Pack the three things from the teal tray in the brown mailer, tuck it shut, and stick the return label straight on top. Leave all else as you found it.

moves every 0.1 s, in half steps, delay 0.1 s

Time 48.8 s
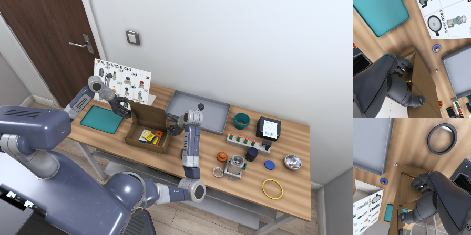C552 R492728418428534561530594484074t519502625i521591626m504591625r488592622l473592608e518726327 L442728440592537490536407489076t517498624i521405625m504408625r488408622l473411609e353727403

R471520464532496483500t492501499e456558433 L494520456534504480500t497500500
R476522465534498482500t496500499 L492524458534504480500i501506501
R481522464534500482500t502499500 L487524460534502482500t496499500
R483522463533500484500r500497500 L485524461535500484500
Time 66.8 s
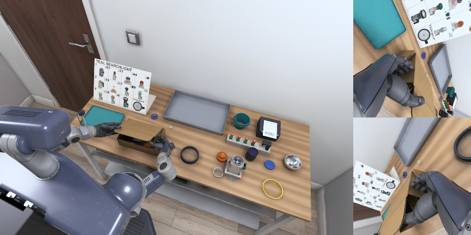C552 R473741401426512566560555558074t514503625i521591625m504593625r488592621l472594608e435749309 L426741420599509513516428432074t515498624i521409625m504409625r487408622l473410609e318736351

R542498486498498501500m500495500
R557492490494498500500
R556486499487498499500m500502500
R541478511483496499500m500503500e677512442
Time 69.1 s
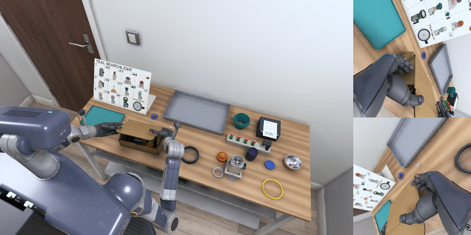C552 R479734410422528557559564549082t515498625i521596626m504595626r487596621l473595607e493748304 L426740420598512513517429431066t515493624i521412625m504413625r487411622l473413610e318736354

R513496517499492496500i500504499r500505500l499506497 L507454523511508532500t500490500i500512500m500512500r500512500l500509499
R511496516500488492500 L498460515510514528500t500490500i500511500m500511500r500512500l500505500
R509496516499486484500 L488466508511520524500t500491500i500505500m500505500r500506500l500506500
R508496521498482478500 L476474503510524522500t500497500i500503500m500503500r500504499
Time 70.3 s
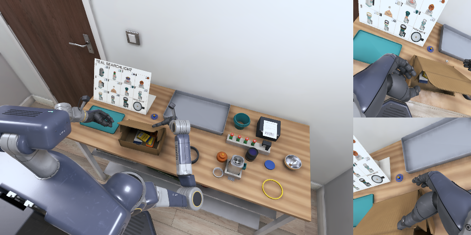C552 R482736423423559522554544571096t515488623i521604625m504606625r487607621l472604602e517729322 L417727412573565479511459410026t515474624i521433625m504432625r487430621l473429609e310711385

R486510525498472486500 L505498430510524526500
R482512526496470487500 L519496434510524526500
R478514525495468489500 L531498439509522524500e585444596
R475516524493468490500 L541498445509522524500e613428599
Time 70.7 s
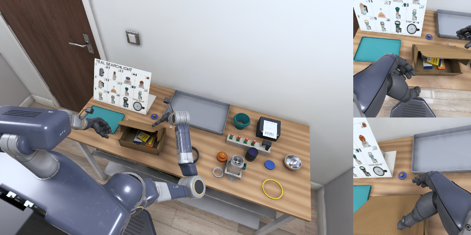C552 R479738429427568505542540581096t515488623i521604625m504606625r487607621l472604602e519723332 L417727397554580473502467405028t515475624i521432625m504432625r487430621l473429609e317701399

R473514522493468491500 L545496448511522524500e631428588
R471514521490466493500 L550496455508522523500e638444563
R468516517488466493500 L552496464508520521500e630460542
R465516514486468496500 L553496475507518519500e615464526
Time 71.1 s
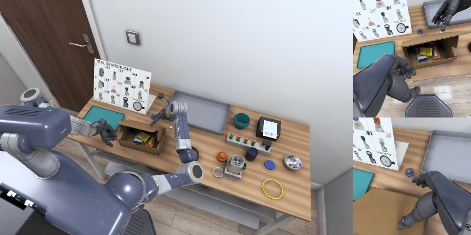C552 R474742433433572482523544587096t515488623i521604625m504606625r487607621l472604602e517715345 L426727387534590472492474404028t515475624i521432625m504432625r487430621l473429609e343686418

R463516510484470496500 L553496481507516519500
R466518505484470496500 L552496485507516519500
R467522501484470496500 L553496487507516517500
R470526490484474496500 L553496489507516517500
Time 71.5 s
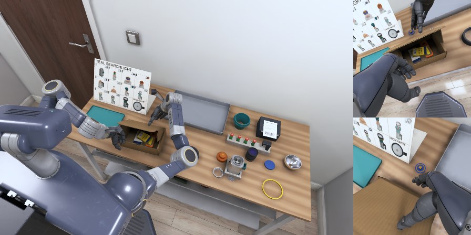C552 R466746435443570458504553584096t515488623i521604625m504606625r487607621l472604602e509709358 L437727383516595475483477404028t515475624i521432625m504432625r487430621l473429609e368679422

R472530481486476496500 L550496492506514515500e562464491
R482524482493484498500 L534496495505510509500e537466492
hold
hold
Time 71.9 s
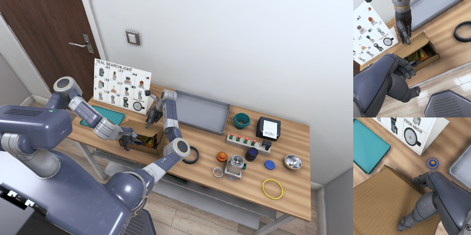C552 R462752432453567442490561578096t515486622i521604625m504606625r487607621l472604602e502706364 L447726382504597478476479405028t515475624i521432625m504432625r487430621l473429609e382672420

R497500497
Rt500503501
Rt500503501
R497500497496500499500 L500498506
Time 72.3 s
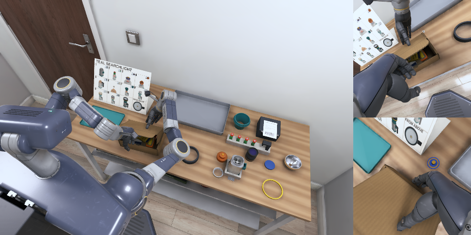C552 R461752432453567442490561578096t515486622i521604625m504606625r487607621l472604602e502707364 L447726382504597478476479405028t515475624i521432625m504432625r487430621l473429609e382672420

R493498496488496501500 L503492524
R489496497487494504500t500503501 L505492532500502500500
R491494496490496503500 L502502520
R496496495496498501500t500501500 L499514502
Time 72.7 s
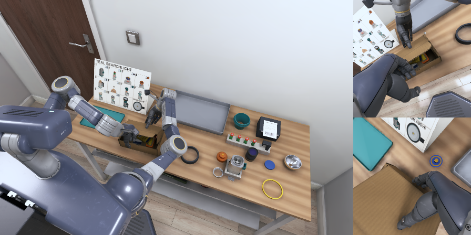C552 R460752431454561436488567573096t515489623i521604625m504606625r487607621l472604602e499704367 L448725386503597478475479405028t515475624i521432625m504432625r487430621l473429609e379672420

Rt500499500 L498526492506500500500
R501500496502500499500 L497538488510500499500m500496501
R501500498504502499500 L497546488513500496500e520510496
Rt500499500m500498500 L497548490517498495500m500493502e526508497
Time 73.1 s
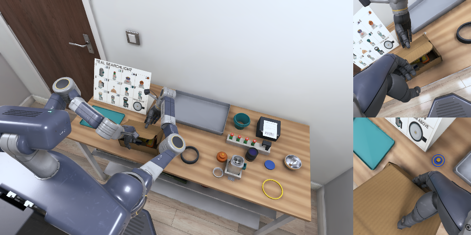C552 R460751431454561435487568572096t515489623i521606624m504608625r487607621l472604602e498704368 L448730385504598482474483405026t515475624i521432625m504437624r487431621l473429609e380674420

R498502494 L498546494517500495500m500491502e527514494
R498502492500500500500m500495501 L499546498517500495500m500489502r501500501e526512495
R497502490500500500500i500497501 L499548504519500495500m499488503
R497504490500500500500i500495502m500493502r500498501 L501552512521500494500m499486503r500498501
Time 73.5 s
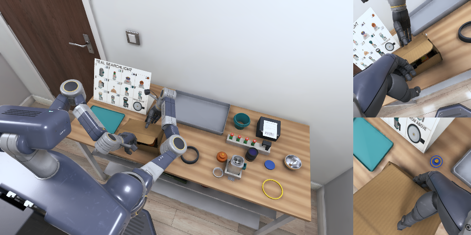C552 R460751432453563438488566575096t515488623i521609623m504611624r487608621l472604602e499705367 L447739384507600495474497404025t515475624i521432625m504439623r487433621l473429609e388676418

R495504489m500491502 L504558522527498492500m499484504
R494504487i499492503m500490502r500496501 L506560529531498491500m499482504
R494502487498500501500m500490502 L507556531532500489500m499485502e537522483
R494502485499500498500i499493502m500490501 L507542533532500489500
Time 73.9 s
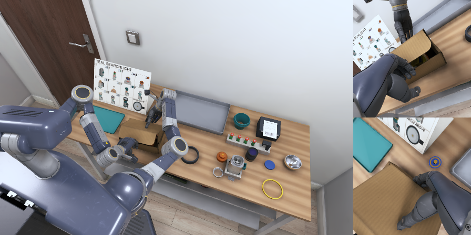C552 R461751432453564439489564576096t515488623i521609623m504610624r487608621l472604602e501706366 L448749387512598513475516405028t515475624i521432625m504432625r487431622l473429609e397682415

R496504485503502497500i500494502m501491501 L508526535529500492500m500491501
R496504487506502498500t498504501m501493501r500501500 L507514531521500494500
Rt498506502 L505504519512500497500m500495501
R496504495502500499500t497507502 Lm500496501
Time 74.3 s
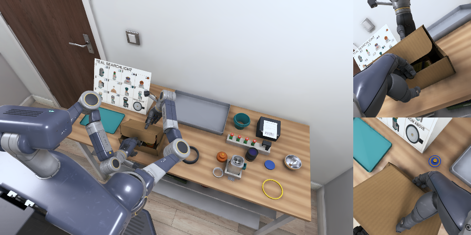C552 R461752430453566441491563577096t517483621i521604625m504603625r487606622l472604602e503707363 L450758395518592535476539411031t515475624i521432625m504427626r487431622l473429609e402686412

Rt497508503i500498501m500497501 Lm500498500
Rt497509503i500499501m500498501 Lm500499500
R498504492506502498500t496510503i501500500m500499500 Lm501500500
R500508485517508495500t496510503m500499500e533522464 L500500500504500499500
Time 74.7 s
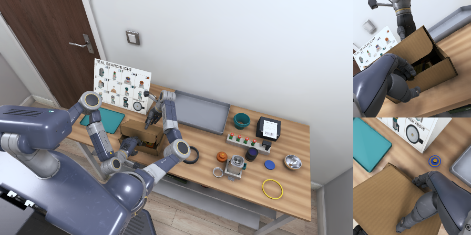C552 R460752430453566441491563578096t517484622i521603625m504603626r487607622l472604602e503707363 L450758396518591537476540411030t515475624i521432625m504427626r487431622l473429609e403686412

R502512479527512492500t496511503i500501500m500499500 Lm500499500
R504514476531514493500t497510503m500501500 L499500498m500499500
R502514479533514493500 L498496494
R503516482533516491500t497508502m499500500 L495494489498500499500m500498501
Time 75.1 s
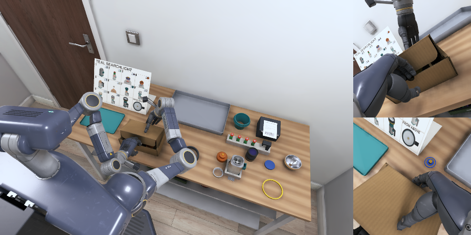C552 R461753428452577457500549587096t516488623i521605625m505605626r487607622l472604602e511714353 L450758396518591538476541412028t515475624i521432625m504431625r487431622l473429609e403687412

R503518487533516491500i500501500m499500500 L483488484492500500500
R503518489535516490500m499501500 L461476478485500504500e472480518
R504518491533516491500t496505501m500501500 L437464476477500507500m500499500e449464531
R504516491531514491500t497504501e498538442 L422450489471500508500m500501499e411452540
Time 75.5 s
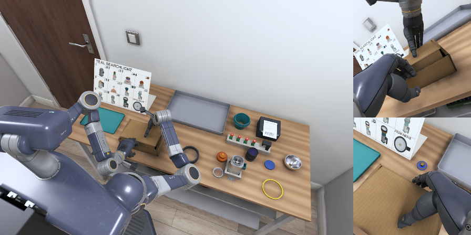C552 R462757426454587482513526596096t515491624i521605624m504605626r487607622l472604602e514723340 L446756392517593532476536410029t515475624i521432625m504430626r487431622l473429609e401685413

R502512491525510493500t497503501e497530451 L430452501475500507500m500502499e400452537
R498504494515506496500t497502500 L459474503487500504500e439472519
Rt497501500 L488494501e481488505
R499504498t498500500 Le496500501
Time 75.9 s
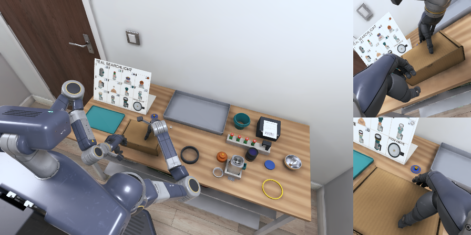C552 R463759425457590501522509597096t514491624i521605624m504606626r487607622l472604602e514729330 L433747390513598516475519405028t515475624i521432625m504431625r487431622l473429609e384677419

Rt499500500
hold
Rt498500500
Rt498499500 Le494508502
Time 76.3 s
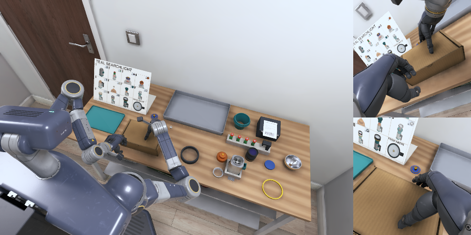C552 R463759426457590501522509597096t515490624i521605624m504606626r487607622l472604602e514729330 L433747391513598516475519405028t515475624i521432625m504431625r487431622l473429609e384677419

Le479532506
Rt499498499 Le470558504
Le461576503
Le463570500
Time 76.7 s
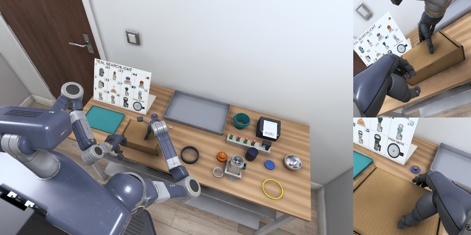C552 R463759426457590501522509597096t515490624i521605624m504606626r487607622l472604602e514729330 L433747391513598516475519405028t515475624i521432625m504431625r487431622l473429609e381683420

Rt499498500 Le467566495
R501492498t500510502i500491501m500495500r500494500l500496502 L499494498t500506500i500493500m500494500r500494500l500493500e471556494
R508460498t500517501i500485501m500489499r500488500l500491505 L496482501500502500500t500515500i500485500m500486500r500489500l500486500e475522499
R520434496503502497500t500513501i500486501m500489500r500488500 L488472510501506502500t500522500i500478500m500478500r500482500l500479499
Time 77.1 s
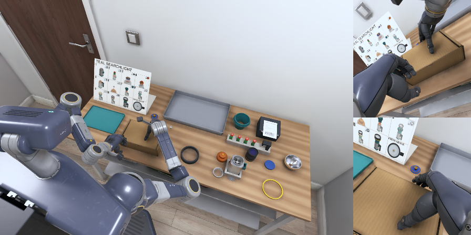C552 R463759426457590501522509597096t515489623i521603625m504605626r487605622l472603603e514729330 L433747391513598516475519405030t515476624i521431625m504430625r487430622l473428609e374698419

R533434491505502495500t501508500i500503500m500488500r500489500l500494503 L475472524499514502500t500522501i500475500m500480501r500475500l500478495
R546446485507504494500m500488500r500488500l501492503 L463476539497522505500t500520500i500477499m500478500r500477500l500482493
R555460482506506492500t500502498m500488500r500488500l501491502e523484473 L451480553496530507500t500515499m500483500r500484499l500489494
R562470478507508488500t500508499m500488500r500488500l500489501e524486466 L444482559496534509500t500510498r500491499l499492496
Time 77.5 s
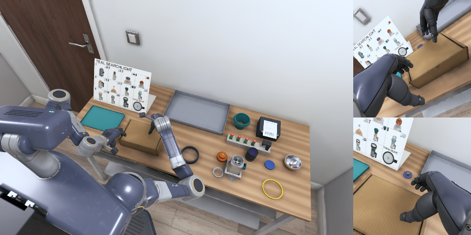C552 R471746424460592505524505597074t515504625i521598626m504589625r488590622l472593608e519725329 L428742396512598514465517408084t515502625i521401626m504405626r487403623l473403606e359691420

R566472477509508487500t500511500m500488500r500488500l500488500e520490461 L440484561496534509500r500495499
R568472477509506487500t500511500m500488500r500488500l499488500 L441486562496534509500i500499500r500497500e340426412
R572474475509506487500t500511500m500495500r500495500l500494500 L441486564496536509500e375422402
R574480475509508487500t500510500m500495500r500496500l500495500 L443484564496536507500e407432406
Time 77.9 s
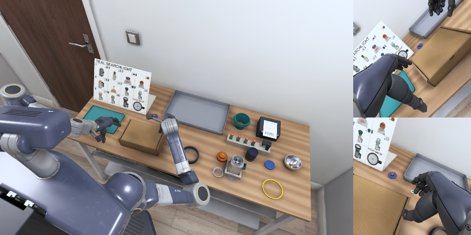C552 R486740420469594513530497595058t515514624i521599626m504574625r488574622l473578609e523722321 L415738409507599508441511420096t515512623i521394624m504394626r487393621l472396602e322673407

R575484477509508487500t500501500i500497501m500498500r500508500l500506500 L447484561498534507500e434456421
R575488477509508487500t500499500i500498500r500498500l500497500 L450484558498532507500e456482442
R575492477509508487500t500503500i500490500m500499500 L451486555498530507500e470498459
R574494475509508487500t500504500i500491499l500495500 L449486554498530507500e477510471
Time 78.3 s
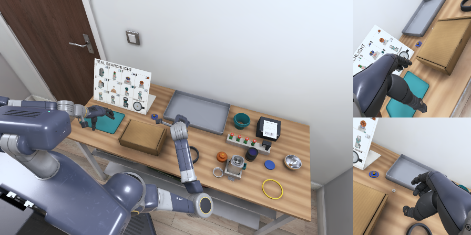C552 R503736416480596521535487593049t515520625i521597626m504570625r487575622l472577609e525722311 L403735423502600504422504437096t515512623i521395625m504394626r487393622l472396602e307663390

R578494474511508487500i500491499l500498500 L447486556498534507500
R582492473512510484500t500502500i500490500 L446486559496536509500
R586492472510510485500i500488500 L444486559496536509500
R586492472510510485500i500488500e492504458 L444486559496538509500
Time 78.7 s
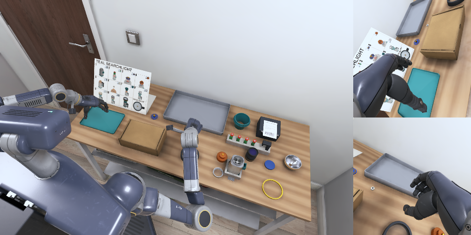C552 R520735411491595530539476589039t515524625i521586625m504569625r488570622l473572609e523724300 L391732436497600502410498457096t515512623i521395625m504394626r487393622l472396602e303668385

R586494472512510484500i500488500e491502461 L444486559496538509500
R587494471512510484500t500510498i500498500m500498499 L444486559499536511500
R589494471512510484500t501519495i500495499m500495499 L447486556498532509500e527502536
R591496470512510484500t500502500i500498500m500499500 L456488550498528509500
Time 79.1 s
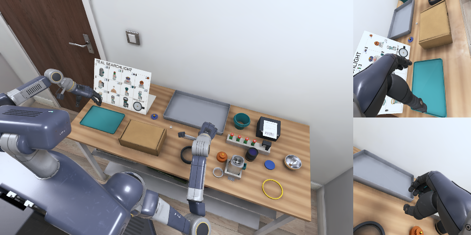C552 R540733406505592538541464583029t515526624i521572626m504569625r488570622l473572609e521725291 L378729449491600501402491483096t515512623i521395625m504394626r487393622l472396602e306675390

R593498469512510484500t499492501i500497500m500502500 L463490539498524509500
R595502469512510484500m500503501 L469492532500518506500
R597502468512510482500e496498480 L472492527499516504500
R599502468514512482500e501492483 L476492525499516504500
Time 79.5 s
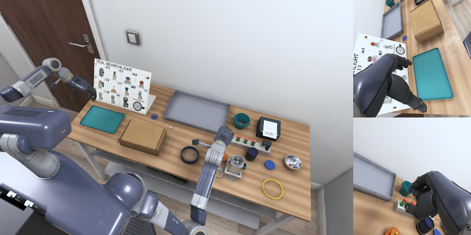C552 R561733400519587545542451576027t515527624i521570625m504569625r488570622l473572609e518726286 L370727459486599501401486502096t515512623i521395625m504394626r487393622l472396602e311674397

R572502475511508487500e502494491 L482494518499510504500
R532502487e499498498 L491498507
R503500497499502498500e499502502
R498498499
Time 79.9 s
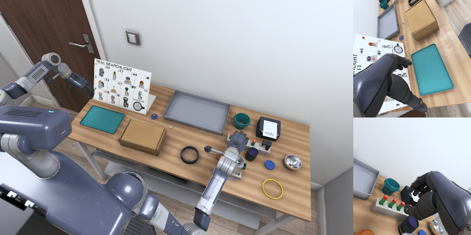C552 R577733395529582550541442571029t514525624i521570625m504569626r488570622l473572609e519725283 L366726463484599501402484510096t515512623i521395625m504394626r487393622l472396602e314674400

hold
hold
hold
hold
R496498499 L499498498
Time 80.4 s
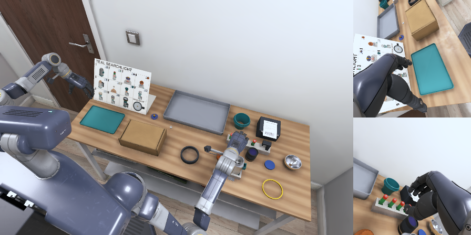C552 R577733395530582549542443571029t514525624i521570625m504569626r488570622l473572609e518725283 L366726463484599501402484509096t515512623i521395625m504394626r487393622l472396602e314674400

hold
hold
hold
B500497501
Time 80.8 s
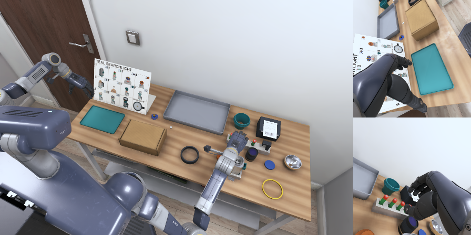C552 R577733396530582549542443571029t514525624i521570625m504569626r488570622l473572609e518725283 L366726463484599501402484509096t515512623i521395625m504394626r487393622l472396602e314674400

B500490504
R501500498 B499479508
B499468512
B499459516
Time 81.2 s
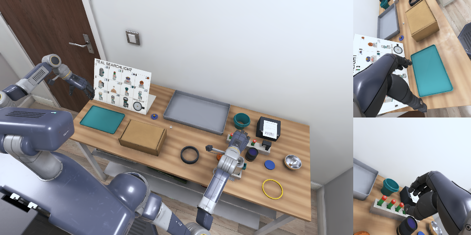C552 R580733396529582549540443571029t514525624i521570625m504569626r488570622l473572609e523725283 L368727460484599501402484508096t515512623i521395625m504394626r487393622l472396602e317674397

B499451519
B498445521
B498440523
B498437525
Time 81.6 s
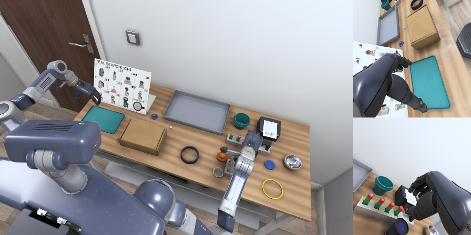C552 R596733397526582551536443574029t514525624i521570625m504569626r488570622l473572609e543725281 L380726448484599500401484502096t515512623i521395625m504394626r487393622l472396602e331674384

B499435525
B499435525
B499437524
B498440523
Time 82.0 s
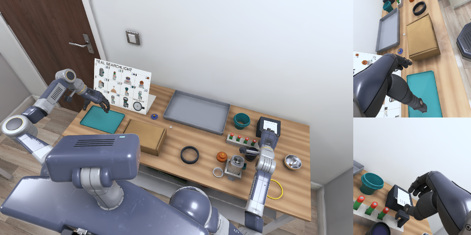C552 R615733400522582553530443576029t514525624i521570625m504569626r488570622l473572609e571725280 L396726434484599499401484494096t515512623i521395625m504394626r487393622l472396602e352674367

B498445522
B499452519
B499460516
B499468512
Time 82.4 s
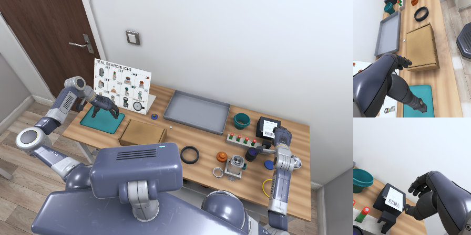C552 R629733403518582554526443578029t514525624i521570625m504569626r488570622l473572609e595725282 L409726425484599498402484489096t515512623i521395625m504394626r487393622l472396602e370674353

B499478509
B500489504
hold
hold
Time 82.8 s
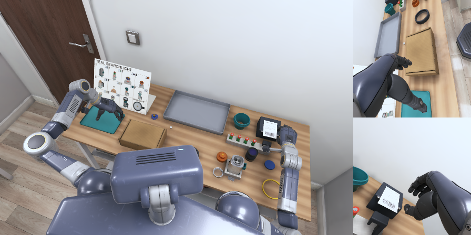C552 R636733405517582555524443578029t514525624i521570625m504569626r488570622l473572609e605725283 L415726421484599498402484486096t515512623i521395625m504394626r487393622l472396602e379674348

hold
hold
hold
R508516500507494504500e499500498
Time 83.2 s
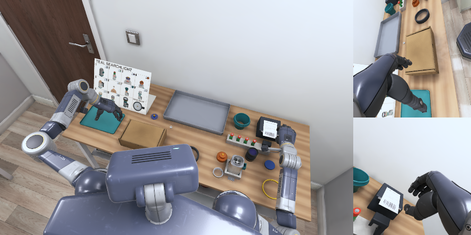C552 R634733405517582555524443578029t514525624i521570625m504569626r488570622l473572609e604725283 L414726421484599497402484486096t515512623i521395625m504394626r487393622l472396602e378674348

R511530503513488509500e499500496
R518534503516486512500e494508502
R522536504518486512500
R524538506520486511500
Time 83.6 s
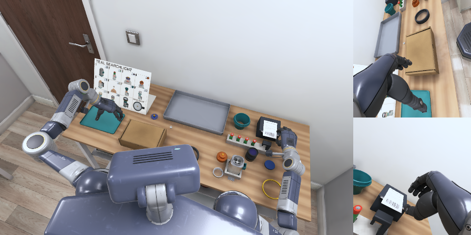C552 R637739407507577563522437575029t514525624i521570625m504569626r488570622l473572609e604726282 L414726421484599498402484486096t515512623i521395625m504394626r487393622l472396602e379674348

R521542509522484512500
R521546509524484512500
R515548508526486509500
R508546508522490504500
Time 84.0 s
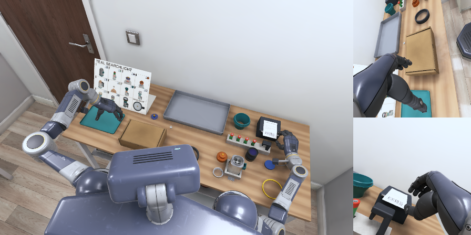C552 R642749409492566575520428566029t514525624i521570625m504569626r488570622l473572609e596735292 L414726421484599498402484486096t515512623i521395625m504394626r487393622l472396602e379674348

R503540512516496499500
R499530517513500496500
R498520521509500495500
R498508523505500496500
